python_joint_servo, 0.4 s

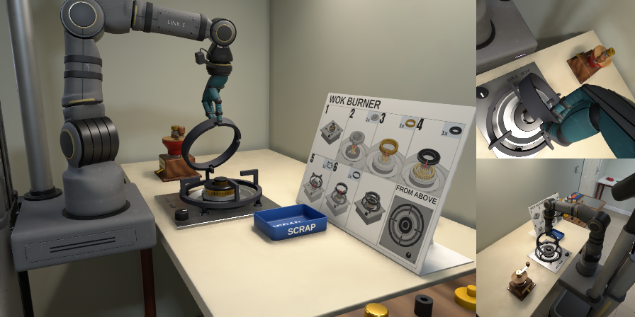R joints 66 -11 62 105 19 83 -110, 372 26 1087, 11 -45 -88, -20 86 -47, 2, tips 14 33 103, 18 48 106, 4 47 106. Torso joints 542. Base. Camera 31 -932 1222, 37 90 -23, 92 -38 -1
arm.servo_j([1.143, -0.199, 1.087, 1.838, 0.336, 1.445, -1.919])
arm.gripper.move(0.002)
arm.move_thumb(0.014, 0.033, 0.103)
arm.move_index(0.018, 0.048, 0.106)
arm.move_middle(0.004, 0.047, 0.106)
torso.move(0.542)
base.move(0.000, 0.000, 0.000)

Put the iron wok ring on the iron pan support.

arm.servo_j([1.157, -0.128, 1.060, 1.841, 0.356, 1.451, -1.964])
arm.gripper.move(0.000)
arm.move_thumb(0.019, 0.060, 0.088)
arm.move_index(0.015, 0.019, 0.088)
arm.move_middle(0.004, 0.028, 0.092)
base.move(0.000, 0.000, -0.001)
